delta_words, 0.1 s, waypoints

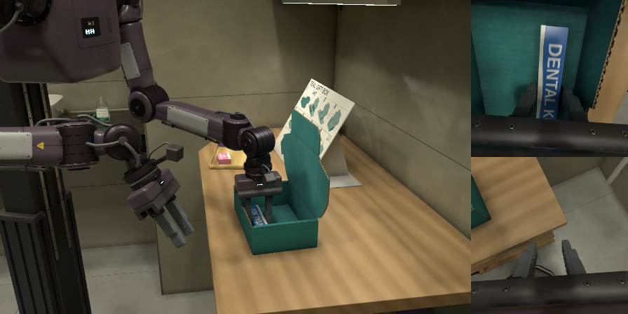R -112 418 724, 50 86 -12, -22 -1 -97, 36. L 45 530 986, 0 100 0, -98 0 -17, 38. Base. Camera 556, -1 34 94, 100 3 0

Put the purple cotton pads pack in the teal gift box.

R right 0 L right 1 up 1 tipaway 0 B500500500
